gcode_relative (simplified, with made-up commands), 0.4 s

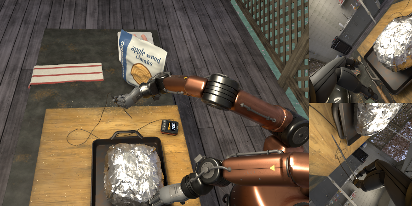R 630 -429 212, 79 -51 -34, 49 86 -14, 0, tips 13 31 104, 14 46 105, 6 38 53, -8 36 47. L 491 31 230, 0 0 -100, -100 0 0, 81, tips 13 10 103, 18 -89 104, 3 -89 105, -11 -90 102. Camera 650 413 1075, -15 -68 -72, -99 12 9

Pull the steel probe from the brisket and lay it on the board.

T1 G91 G1 X-66.4 Y-36.4 Z-15.6 A2.1 B-1.2 C-0.4 S0.6
T1 M100 (thumb) 0.1 1.0 0.3
T1 M100 (index) -0.2 -0.9 -0.4
